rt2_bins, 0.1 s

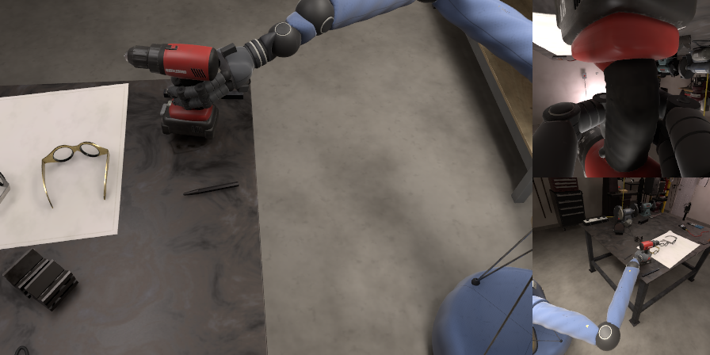R 1042 -309 1043, 90 39 -18, -38 92 11, 0, tips 0 -4 173, 15 4 175, -15 4 175. Camera 905 489 1822, -4 -59 -81, -100 6 1

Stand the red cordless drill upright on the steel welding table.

0 128 128 124 128 130 128 255 128 128 128 128 128 128 128 128 128
